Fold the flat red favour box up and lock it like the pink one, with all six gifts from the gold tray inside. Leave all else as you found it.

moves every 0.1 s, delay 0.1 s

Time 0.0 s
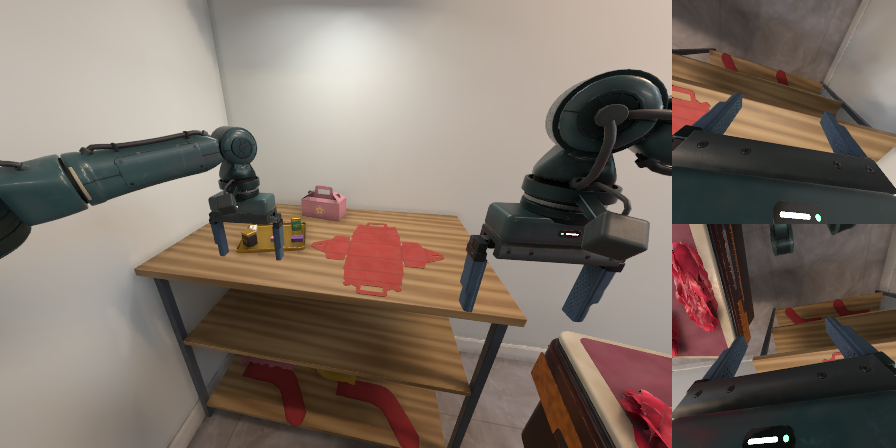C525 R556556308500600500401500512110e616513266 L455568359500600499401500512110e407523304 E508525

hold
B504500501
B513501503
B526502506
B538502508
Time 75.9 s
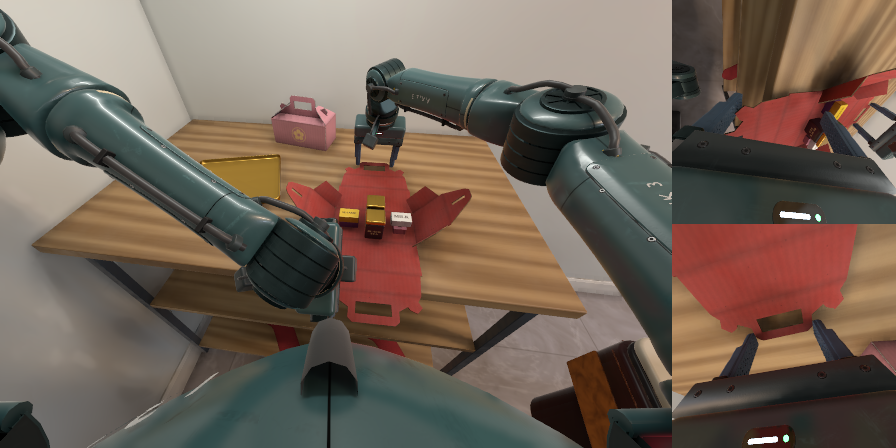C547 R525590393503597523401500513078e560532315 L499589310514585551505448585110e427513306 E499546

R497468489 L500471509500500495500
R498466484 L500469513500500491500
R498466480 L500469517499500487500
R496466475e517474492 L501470522499500485500
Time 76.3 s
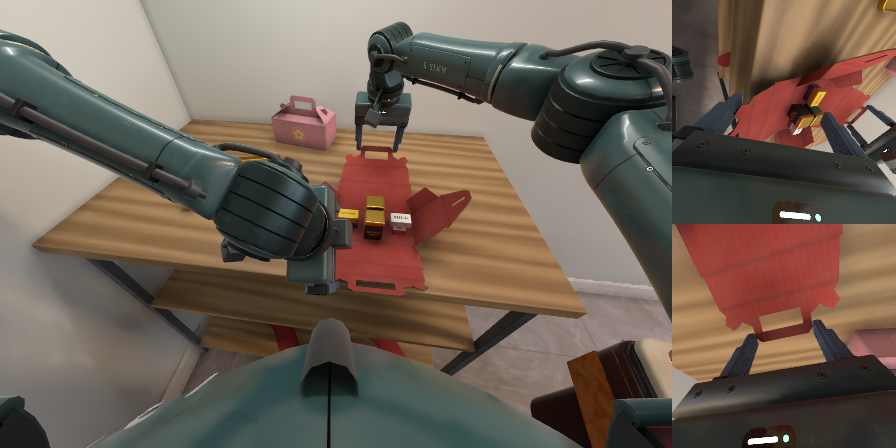C547 R525576387503597523401500512077e565524314 L499577314523583550499448586110e418508302 E499546

R496468471498499501500 L501471525498500483500
R496471466494499501500 L502475528498500482500
R495476464490500501500 L502479529498500483500
R494481461486500502500 L502484530498500484500
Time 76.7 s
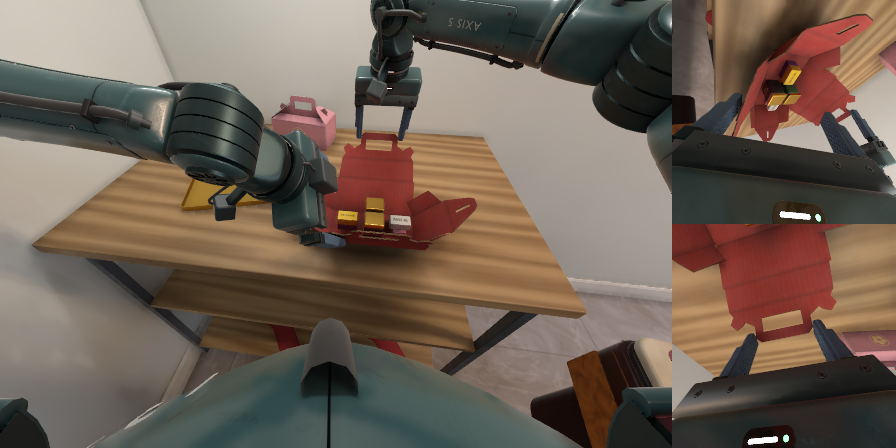C547 R523562374502598518401500512078e572514310 L500565326543576548486453587110e403513296 E499546

R494486459483500502500 L503489529497501485500e486514495
R495491461484500502500 L504495527494504488500
R496496464487500502500 L504500524491506490500
R496501469489499501500 L505503519489508494500
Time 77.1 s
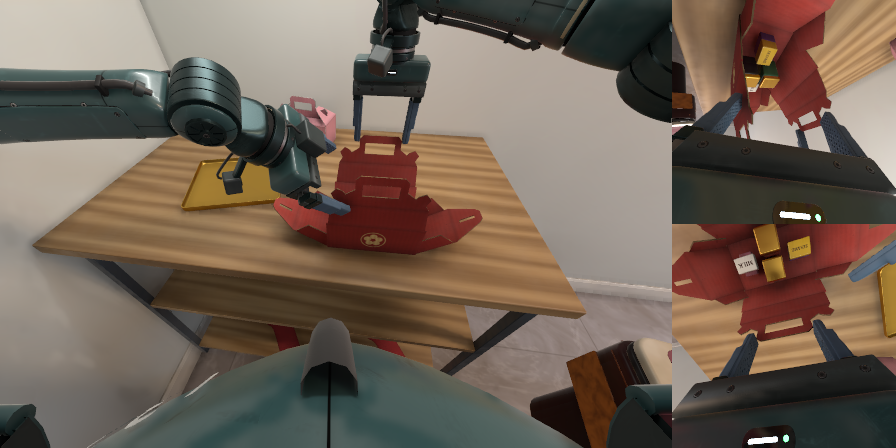C547 R521557359500600498401500512078e575511308 L501562336558570542481462590110e396519294 E499546

R497504475490499501500 L506504514487510498500
R498505485493500501500 L507505508487512500500
R499504494495500501500 L506506503487512501500
L504505500489511501500
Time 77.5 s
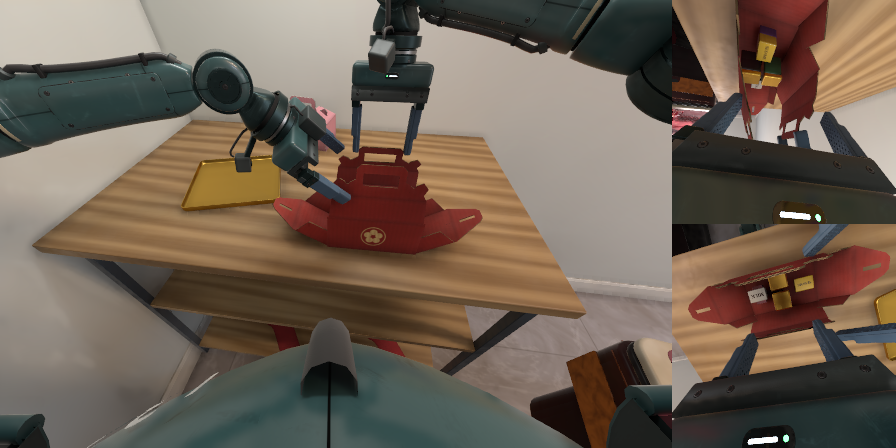C547 R520556348499599485401500511077e577511308 L503563343567572519493481598110e400526298 E499546

L502503499491509501500
L500503499492508501500
L500502500493507501500
L500502501496504501500
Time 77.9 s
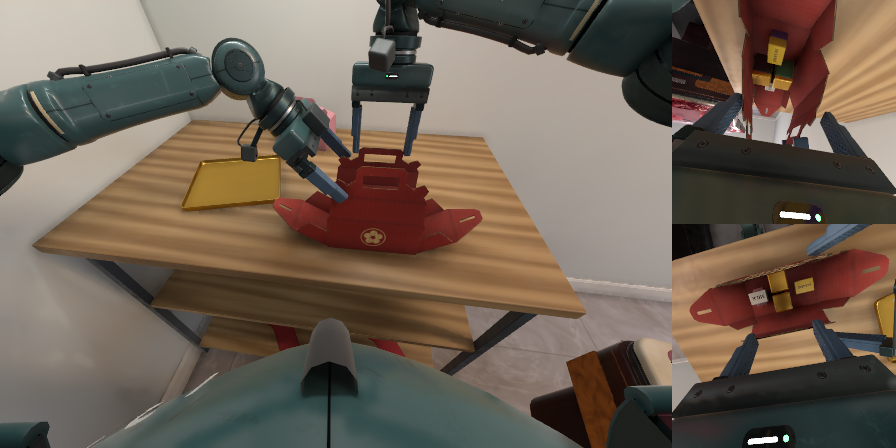C547 R520556348498599483401500511077e577512308 L504565342567574496509498600110e405530302 E499546

hold
hold
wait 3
L499501501
hold
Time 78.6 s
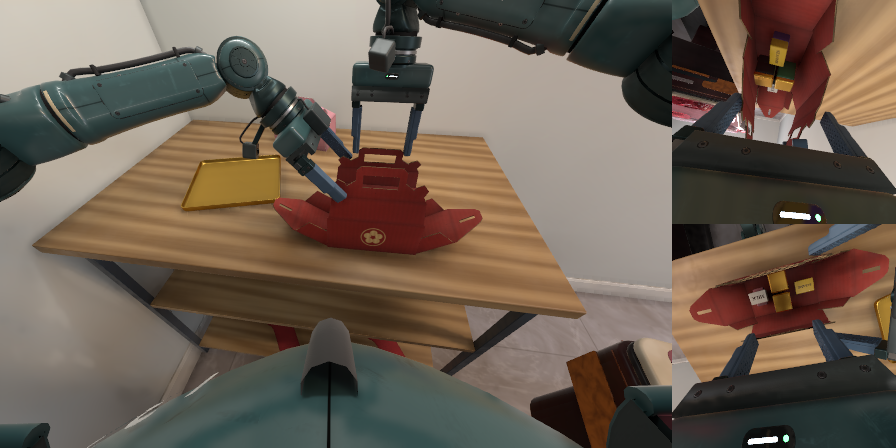C547 R520556348498599483401500511077e577512308 L504565343566574492511500599110e407531303 E499546

hold
L500500501500500500500
hold
R500502501500500500510 L499500494
R500502501500500500508 L497501483
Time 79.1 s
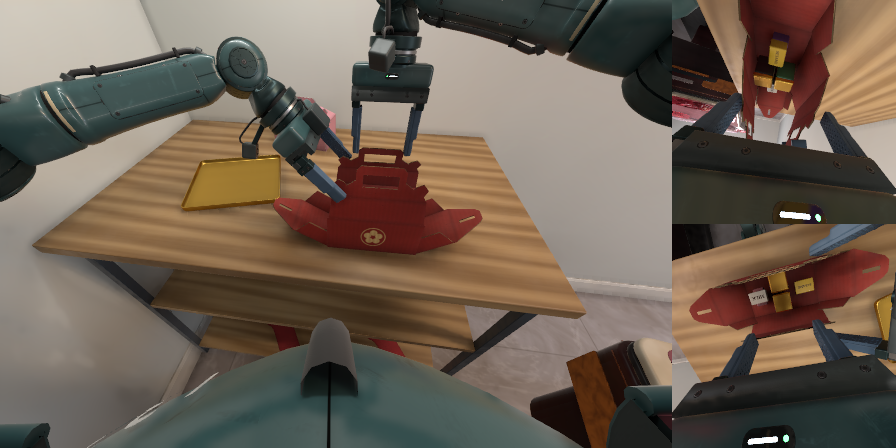C547 R520556348498599483401500511079e577512308 L504566342566574492511500599110e407531303 E499546

R500499501 L497501481500500500490
R500493501 L498502490500500500490
R499488501501500501500 L499503498499500500490
R499486501503500503500 L500503499499500501490e501497500
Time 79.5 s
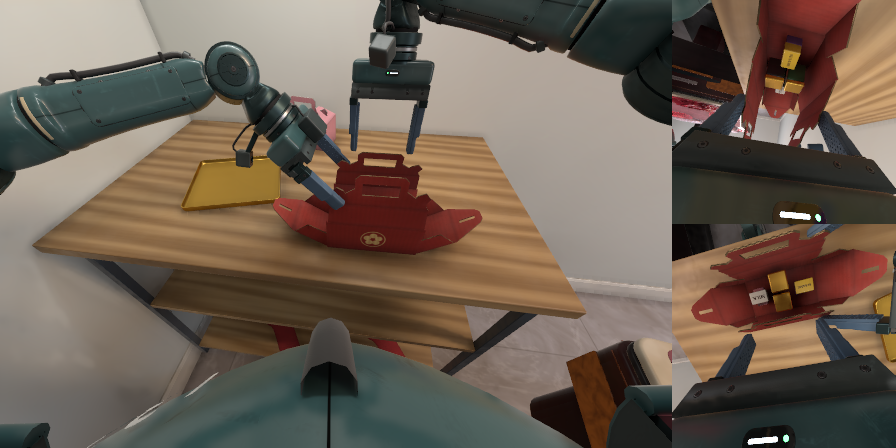C547 R520555348498599483401500511085e576512308 L503565337567574493511499599097e403531301 E499546

R499485499504501505500e509492494 L500504499499500501490e502497500
R499485495504501506500e513491492 L501504499499501501477
R499489490505501506460 L501504500499501501468
R499494485505500506460
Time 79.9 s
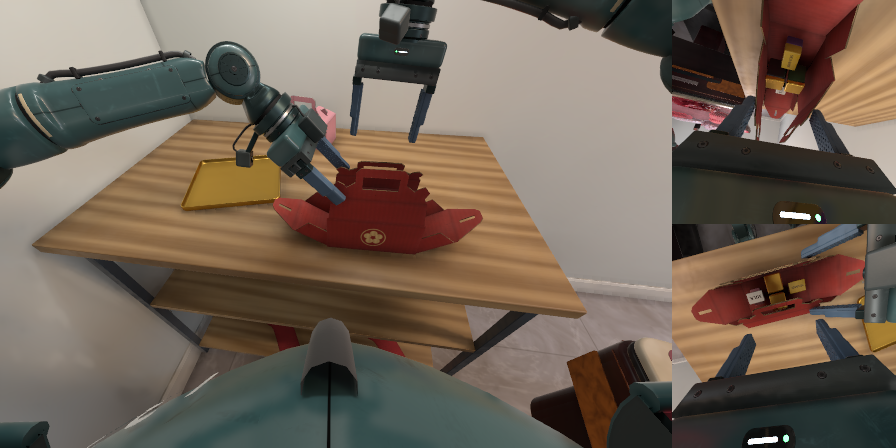C547 R519548346491599489401492512085e580508306 L503565337567574493511500599073e404530301 E499546

R499498483505500506460 L501504499500500500472
R499500484505501506460 L502504499
R499502486505501506460 L502503500499500501490
R499504488504500506462 L502503500499500501490
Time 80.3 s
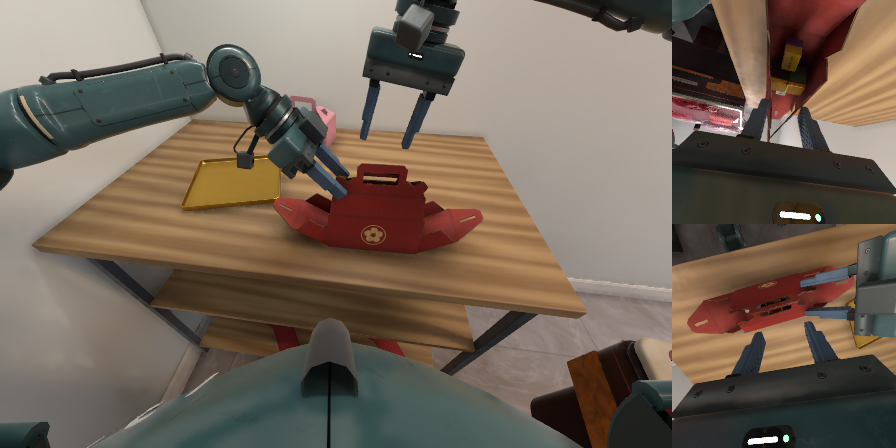C547 R519547339482598497402482512051e590508302 L503566337567574493511499599041e403531301 E499546

R499505490504500505500 L501504500500500500490
R499507493503500504500 L501504500500500500490
R500507496 L501504500500500500490
R500507498500500501500 L501503500500500500490
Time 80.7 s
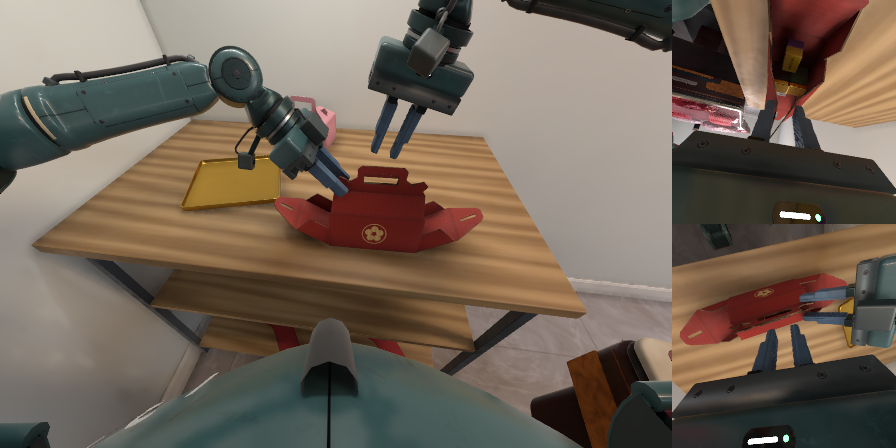C547 R518550335475597503404474511018e597510299 L504567337567574493511500599025e404531301 E499546

R500508499 L501503500500500501490
R500510500 L501502500500500501490
R501511501 L501504500
R500512500 L501505500
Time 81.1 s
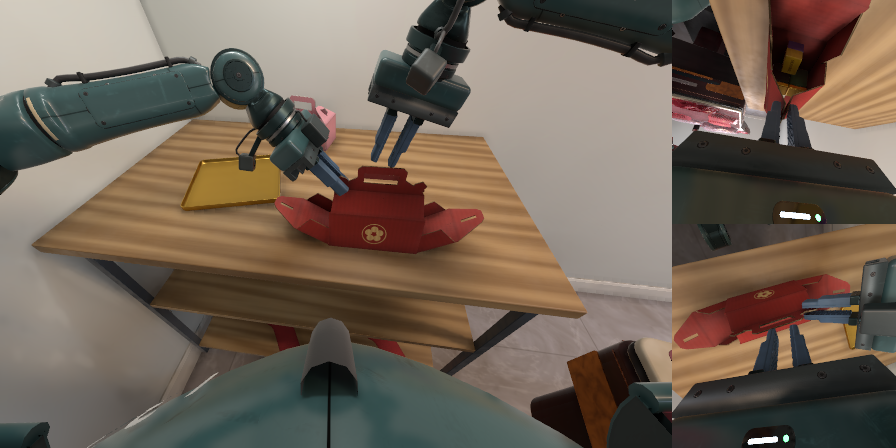C547 R518553335474597503404474511018e598512299 L504567337566575493511500599011e404531301 E499546

R500513500 L500508500
R500516500 L500511500
R500517501 L500512499499501500496
R500514501 L500511499499501500497
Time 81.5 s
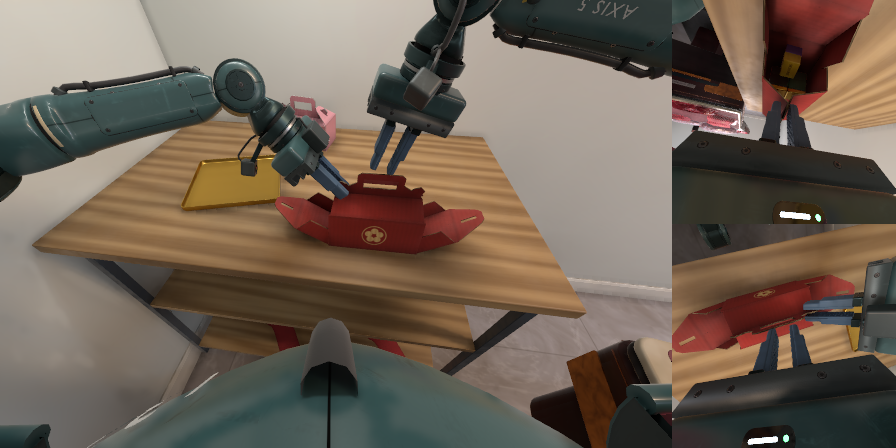C547 R518557335474597503404474511018e598513299 L504570337567574493511499599010e404532301 E499546

R500511500 L500510500
R500508499 L500508500
R500505499
hold
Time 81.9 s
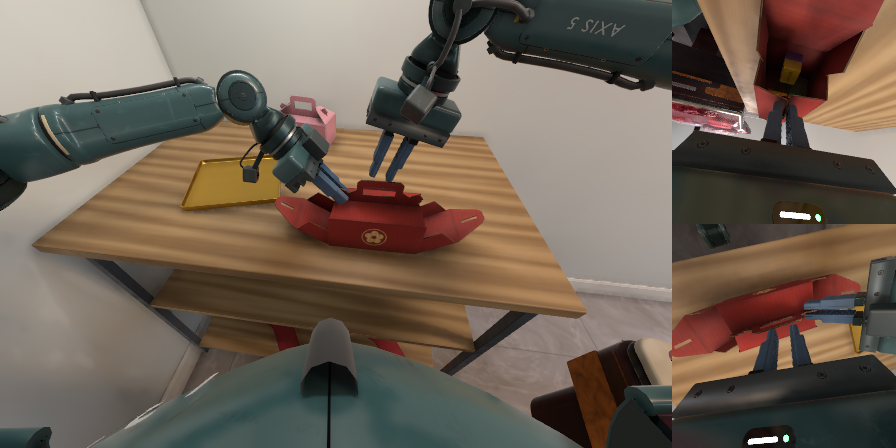C547 R518560335474597503404474511018e599515300 L504573337567574493512500599008e404534301 E499546

R500500500 L500500500500500500505
hold
L500500500500500500496
hold
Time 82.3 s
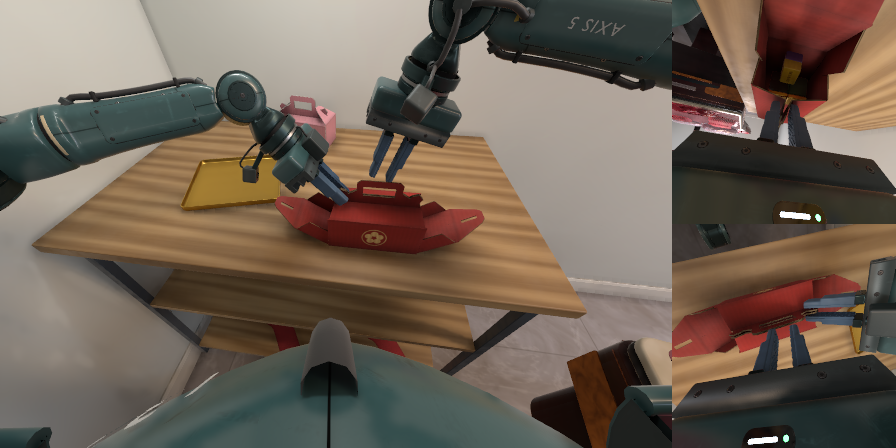C547 R518559335474597503404474511018e599515300 L504573337567574493512499599013e403534301 E499546

hold
R501498500 L500505500499500501500
R503495500500502500500 L500508500
R508491499498508501500 L500508500
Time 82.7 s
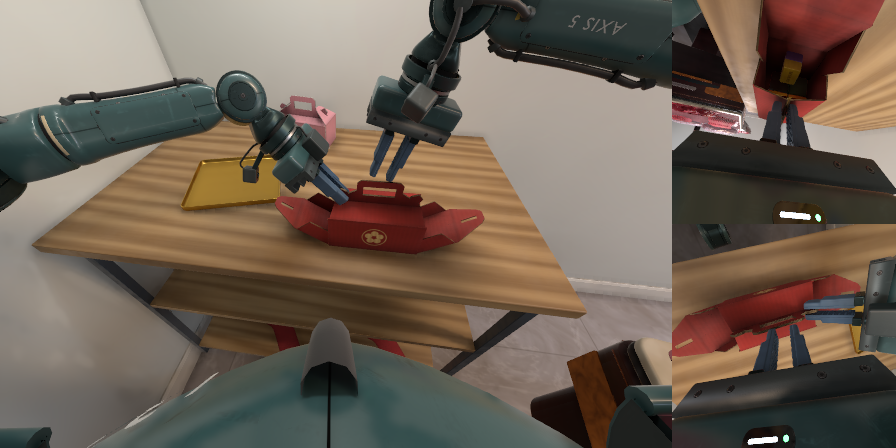C547 R519559335474597503404474511018e599515299 L504573337567574493512499599009e403534301 E499546

R513489498495515501500 L500506500
R519492497494518502500
R525496498494519502500 L500504500499500501503
R530499497494518502500 L500504500499500501503
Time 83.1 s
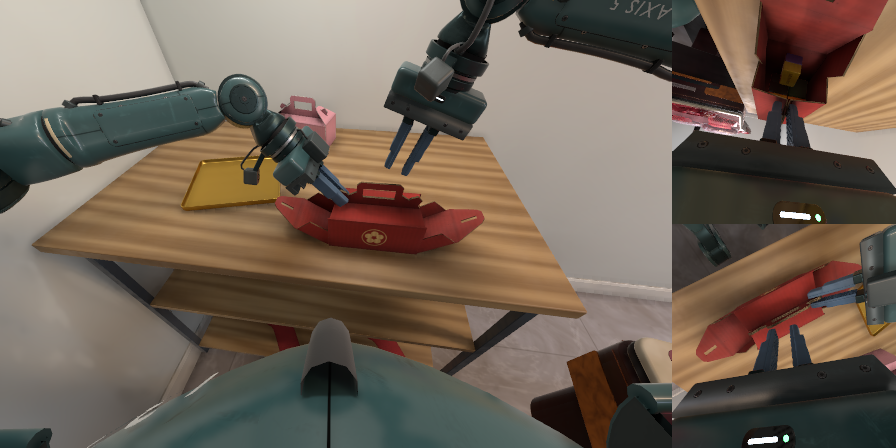C547 R526555334473596502410474534018e603514296 L504574337567574492511500599009e404535301 E499546

R532500496494518501500 L500504500500500501497
R534501496494518501500 L500504500500500501495
R534502496495518501500e522504477
R534504495495518501500
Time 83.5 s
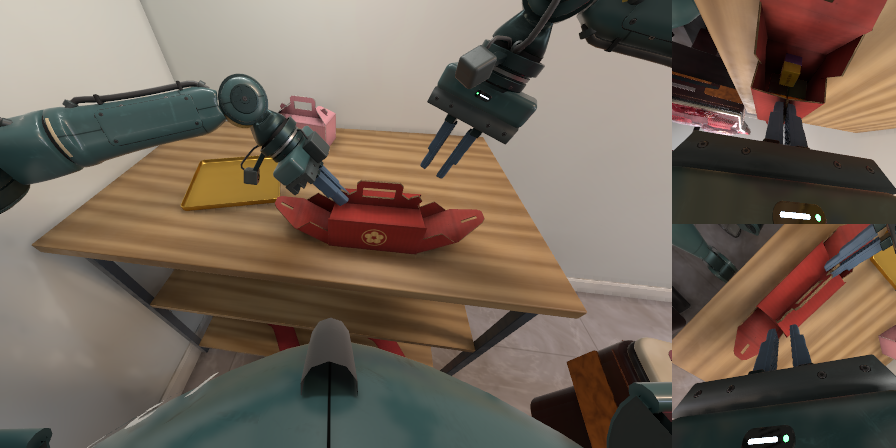C547 R540555332471596502423476560018e613517288 L504574337567574492511500599006e404535301 E499546

R533505496494518502500
R533509497494518502500
R532512496494518501500
R531514496494518501500
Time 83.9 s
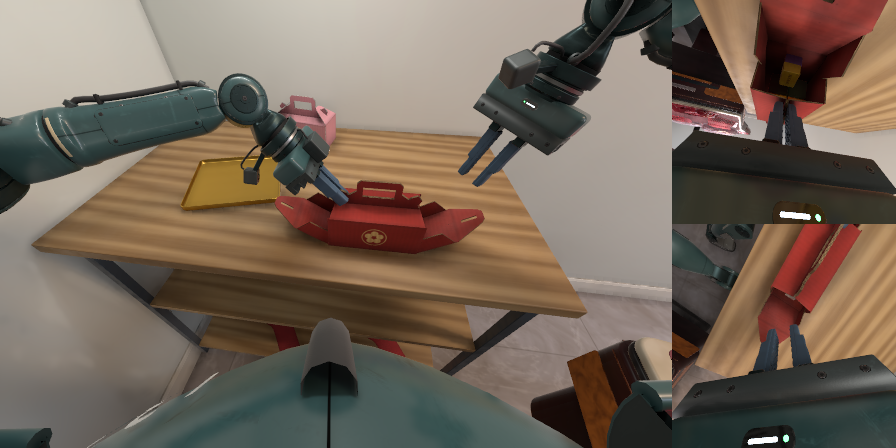C547 R555558330469595502444480580018e622520278 L504574337567574492511500599006e404535301 E499546

R531515497494518501500
R530518497494518501500
R526520498495518502500
R518525499495518502500
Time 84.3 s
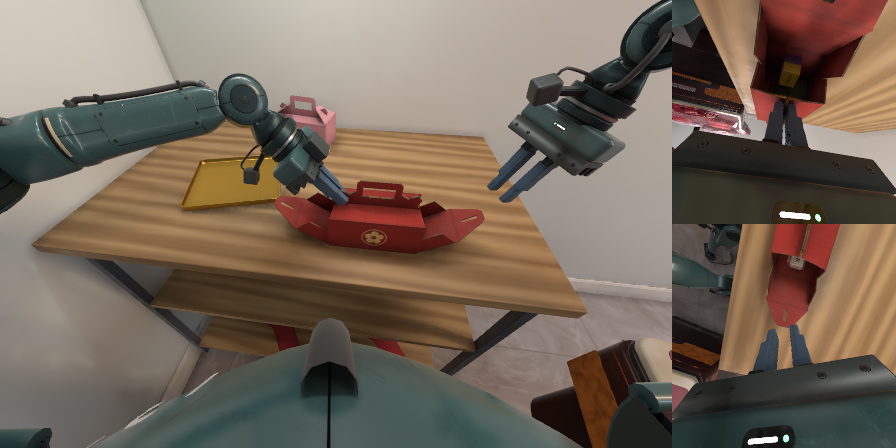C547 R568565329468595502469487594018e628526269 L504574337567574492511500599006e404535301 E499546

R509529499494518501500
R501528500494518501500e502504496
R496526501495518501500e501501498
R494522502496516501500
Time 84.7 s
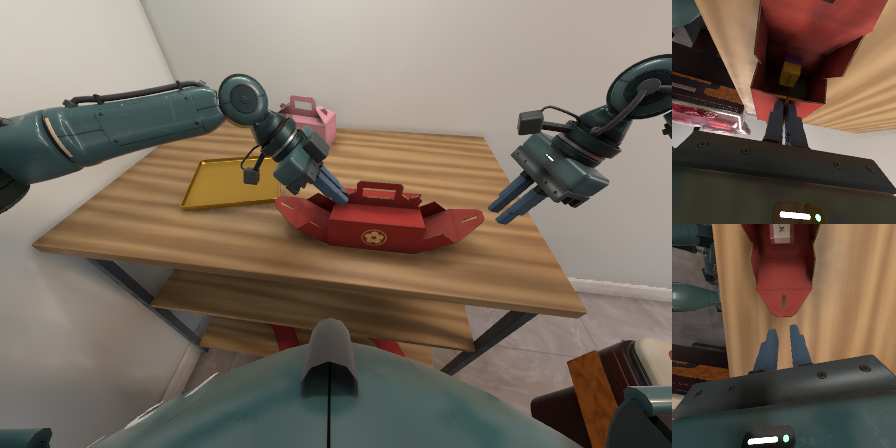C547 R571577328467594503496495600018e630530265 L504574337566574492511500599006e404535301 E499546

R494518501496512501500
R497510501498507500500
hold
hold
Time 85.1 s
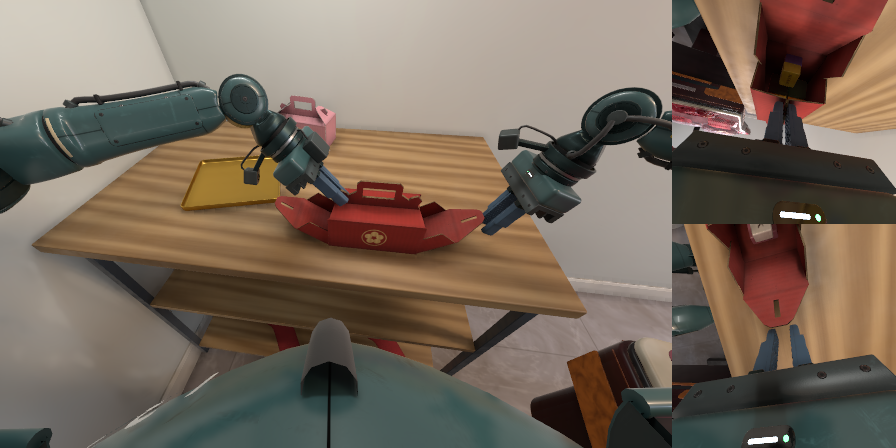C547 R569583329467594504512500599018e630531265 L504574337567574492511500599006e404535301 E499546

R487490502500500503500
R474481504501500506500
R469478504501500507500 L500503501
R468478504501500509500
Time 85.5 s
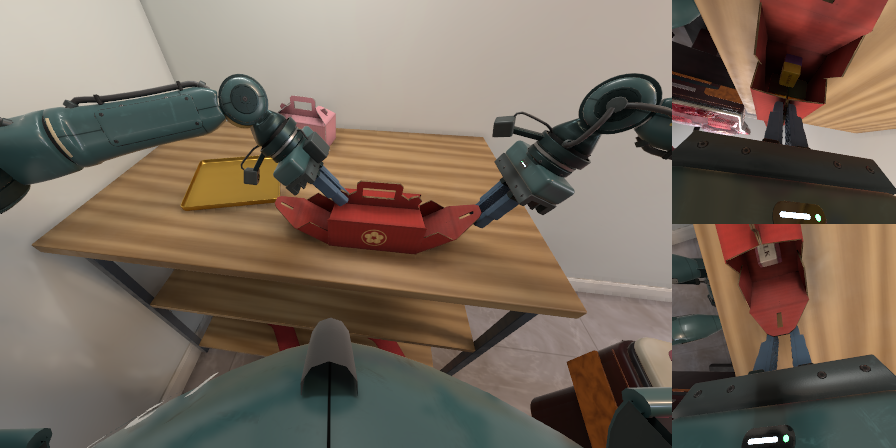C547 R562578330461592505512500599018e629530267 L504574337566574492511500599006e404535301 E499546

R470482504501500510500
R472488504501500509500 L500503501
R472492504501500509500
R472495504501500508500
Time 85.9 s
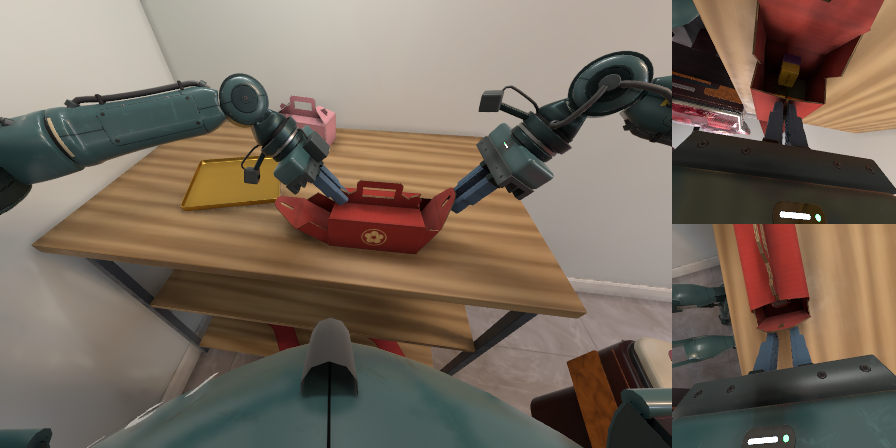C547 R550572331451587506512500599018e627528272 L504574337566574492511500599006e404535302 E499546

R477498503501500505500e495497509
R483500502501500503500e495494507
R489501502e496497506
R492502502
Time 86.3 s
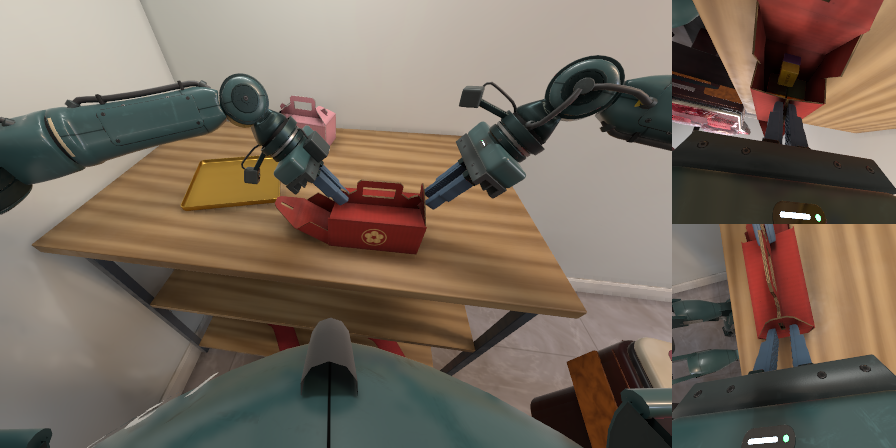C547 R540570332443582507512500599018e625527276 L504574338567574492511500599006e404535302 E499546

R493504502
R494504501
R496504501
R496503501
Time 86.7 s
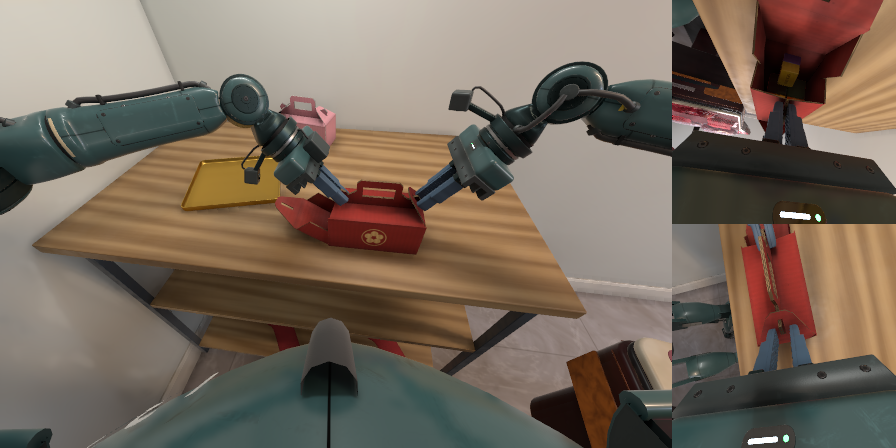C547 R537572333443582507512500599018e623527278 L504574338566574492511500599006e404535302 E499546

R496504501
R496504501
R497504501
R496505501
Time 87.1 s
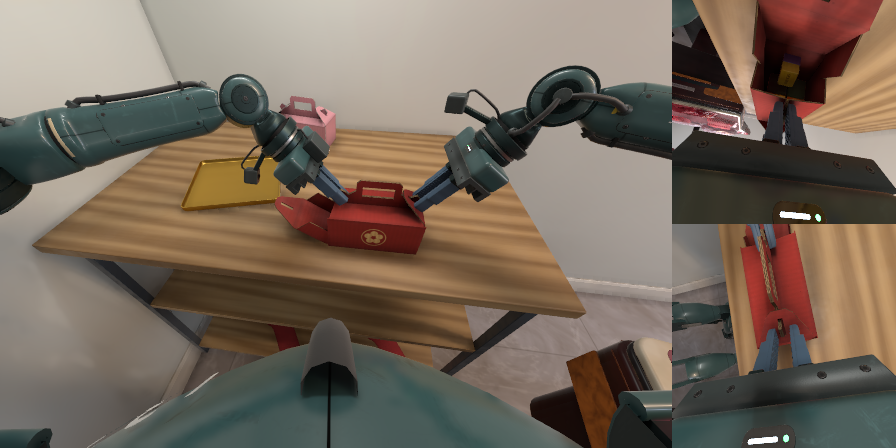C547 R536572333443582507512499599018e623527279 L503574338566574492511500599006e404535302 E499546

hold
R496506501
hold
hold
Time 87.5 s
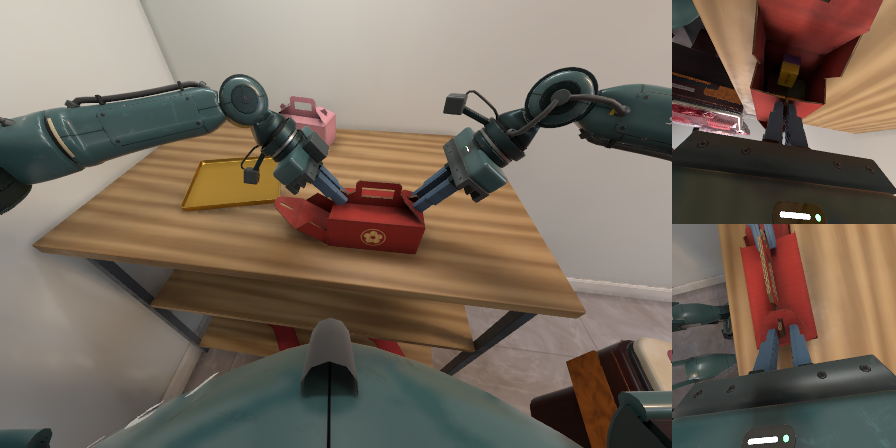C547 R536573333443582507512499599018e623528279 L503574338566575493511500599006e404535302 E499546

R497505500 L501503499500500500513
R497504500 L500502499
L491498501500500504500
L480493503500500507500
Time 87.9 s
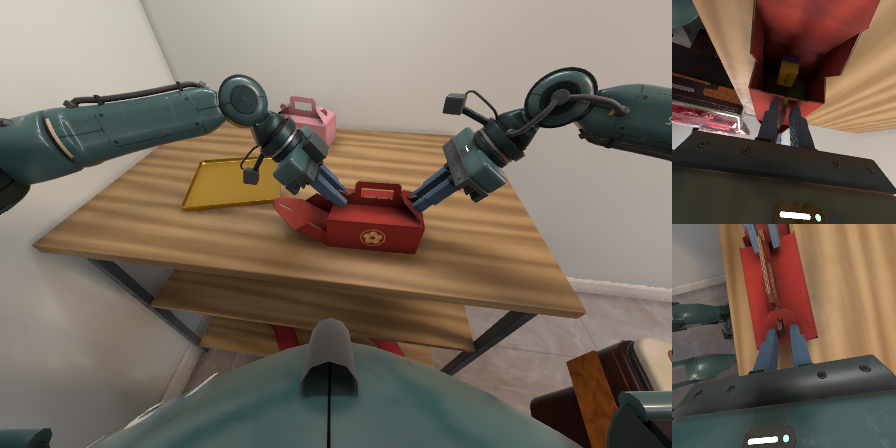C547 R536573333443582507512499599018e623528279 L503574338566575493511500599017e404535301 E499546

R500504500 L469489505501500508500
L462491506501501508500e487487490
L456495506501501508500e482489486
L453500506501500509500
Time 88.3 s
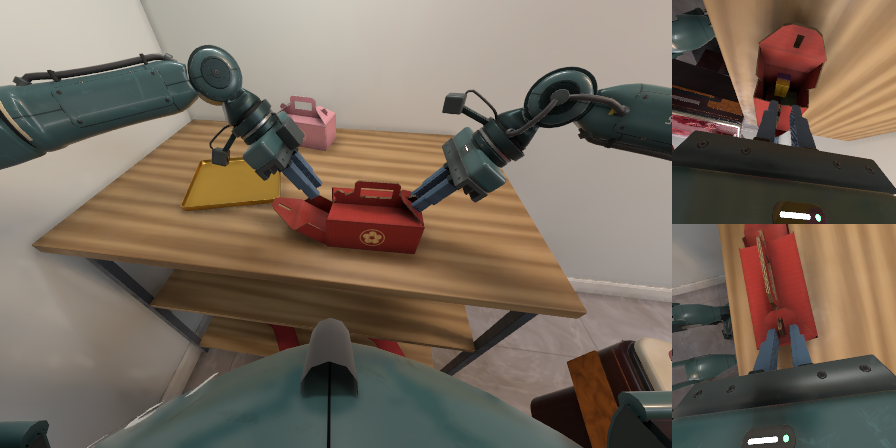C547 R535572333443582507512499599018e623527279 L491571339557582493512500599019e399530298 E499546

L452503507501500509500
L454507507501500509500
L469519505501500508500
L486530503501500508500e500502500
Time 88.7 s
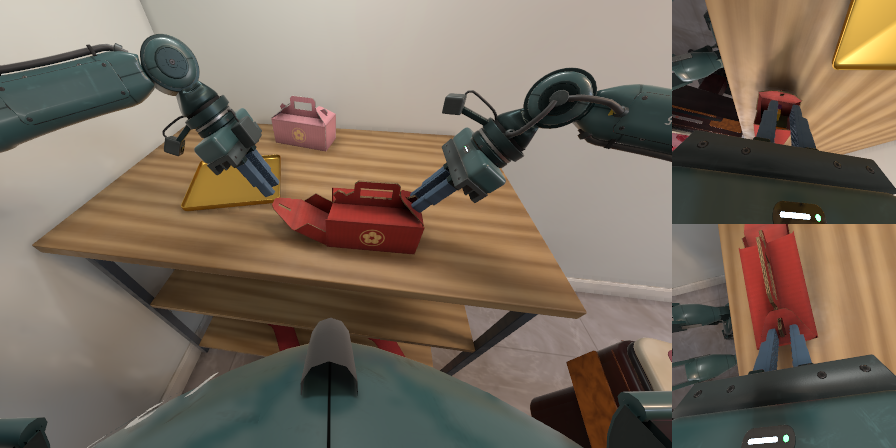C547 R535573333443582507512499599018e623528279 L468573342545589495511500599019e392529292 E499546

L498533501501500509500
L505525500501500508500
L515506498500500503500
L524487497499500497500
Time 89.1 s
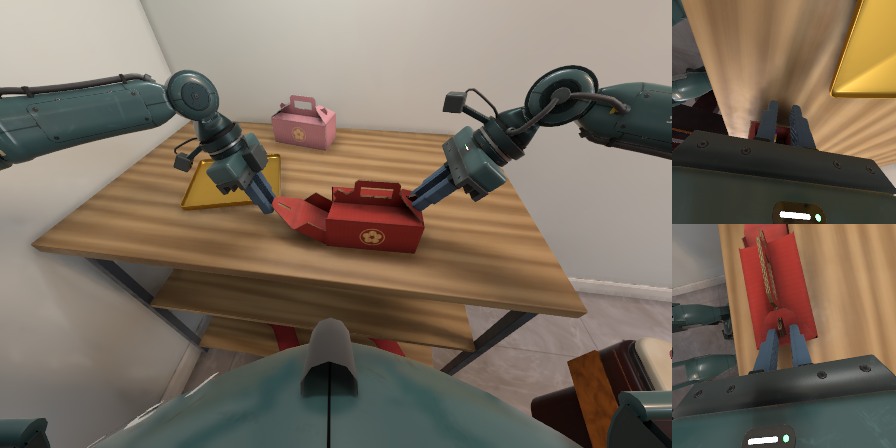C547 R535572333443582507512499599018e623527279 L467584342535594496512500599019e393530293 E499546

L529477496499500493500
L530476496499500491500
L531479496499501491500
L531484496499500491500e510498507
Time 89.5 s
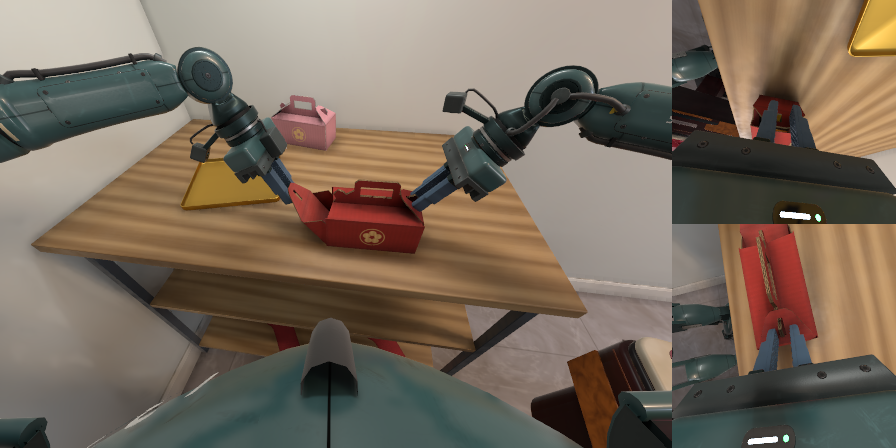C547 R535572333443582507512499599018e623527279 L481574340544590494512500599019e397529296 E499546

L532489495498500490500e510499507
L531493496499500491500
L525498497499500494500
L518500498
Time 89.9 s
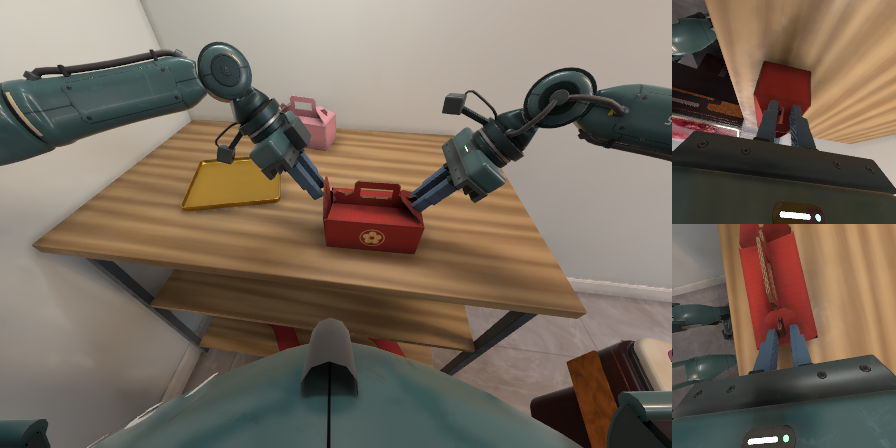C547 R535573333443582507512499599018e623528279 L493571339554584493512500599019e402529300 E499546

L512502499500500499500
L508503499
L507504499
L507504499
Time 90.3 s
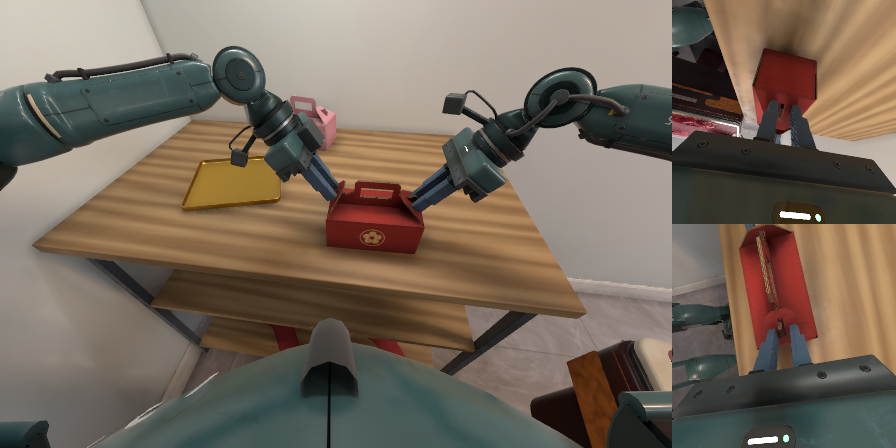C547 R535573333443582507512500599018e623528279 L499571338557582493512500599019e405530302 E499546

L505503500
L504503500
L504504500
L504504499
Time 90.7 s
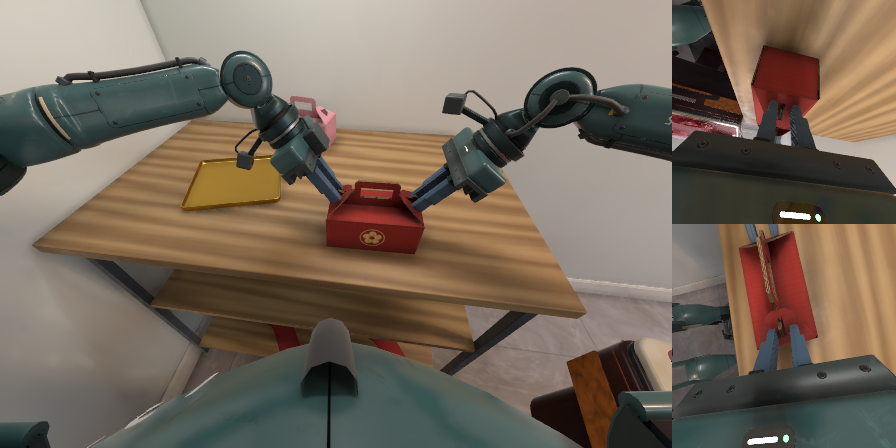C547 R535573333443582507512500599018e623528279 L501572338556582493512500599019e406530302 E499546

L504504499
L504505499
L505506499
hold
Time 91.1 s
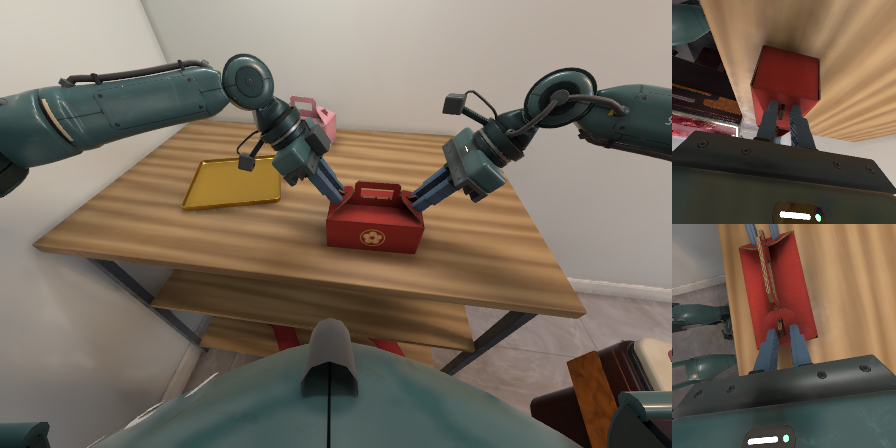C547 R535573333443582507512500599018e623528279 L501573338557582493512500599019e406531303 E499546

L505506499
hold
hold
R504497500 L500500499
R509490499500500499540 L495493500500500500540
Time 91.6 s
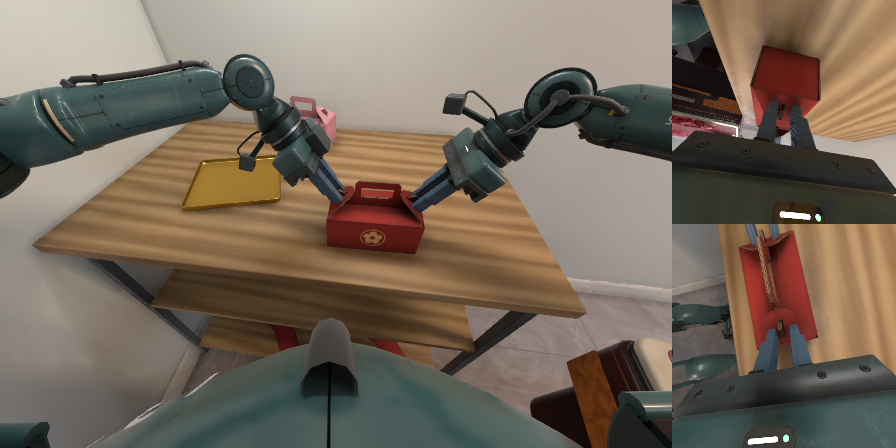C547 R536573333443582507512500599018e623528279 L501573338557582493512500599019e407531303 E499546

R515483498500500498540 L486484502500500502540
R520479497499500496540 L479479503500500504540e492485493
R526479497499500495540 L473479504501500505540e491484492
R531480496499500495540 L469480504501500506540e488487490
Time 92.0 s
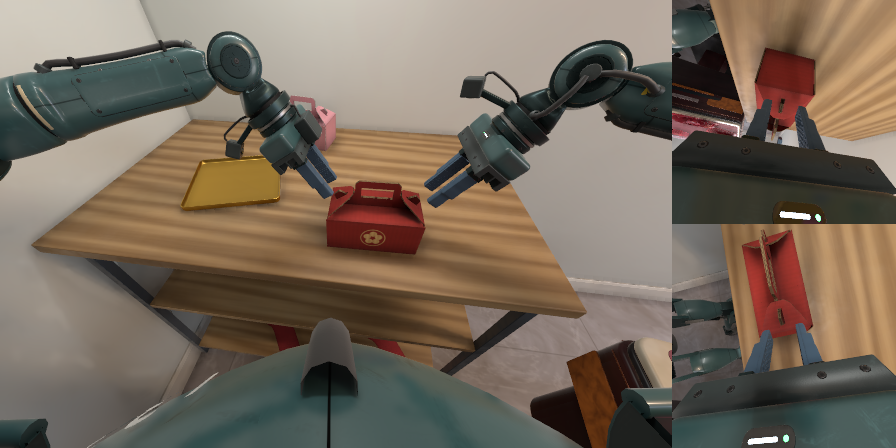C547 R542566332446584507512500599038e624526276 L496567338554584493512501599039e404527301 E499546

R532482496499500494540 L467481504501500506540e489487490
R530484496499500494540 L469484504501500506540
R526487496499500494540 L473487503500500506540
R521490497499500494536 L479489503500500506535
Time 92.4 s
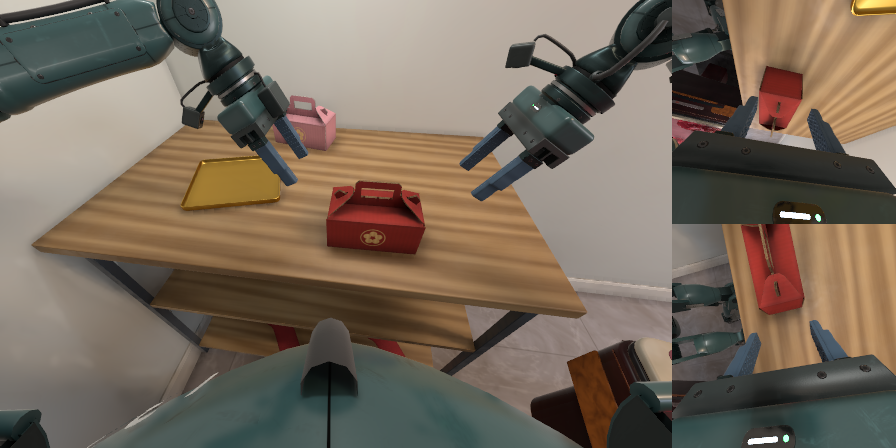C547 R555558330453588506512500599074e627525270 L482558340547588494512500599075e399522296 E499546

R512495499 L489494502
R504498500500500498500
L500501500500500501500
hold
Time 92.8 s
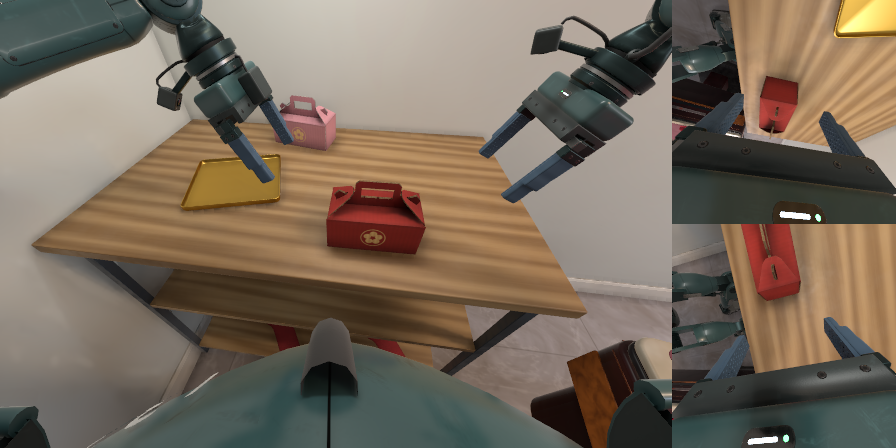C547 R561555330458591505512500599110e627524269 L476555341542590494512501599110e398520295 E499546

L500500500
hold
hold
L500500499
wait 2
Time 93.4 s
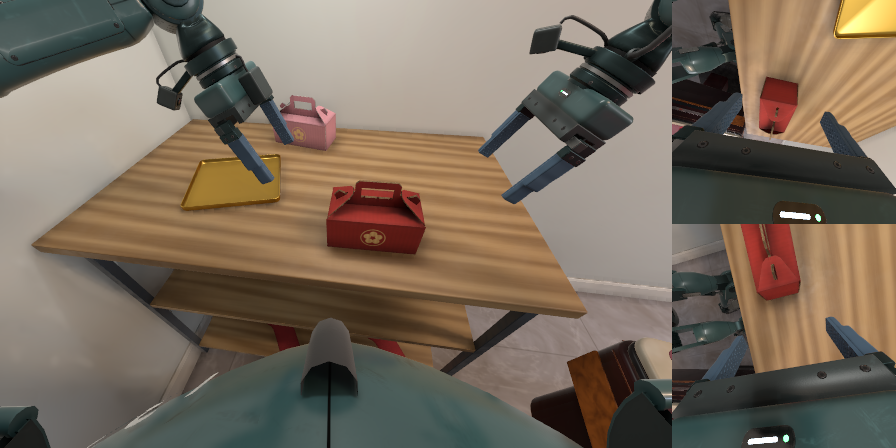C547 R561555330459591505512500599110e627524269 L476555341541591494512501599110e398520295 E499546

hold
hold
hold
hold
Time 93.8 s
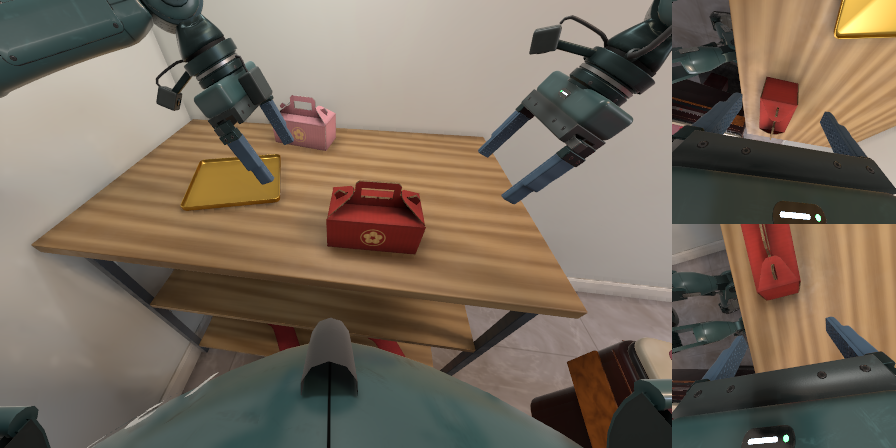C547 R561555330458591505512500599110e627524269 L476555340541591494512501599110e398520295 E499546

hold
hold
hold
hold
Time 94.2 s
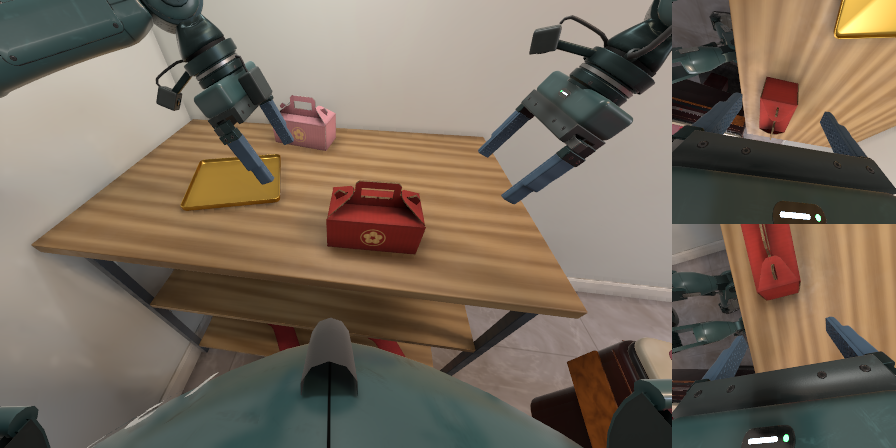C547 R561555330458591505512500599110e627524269 L476555340541591494512501599110e398520295 E499546

done
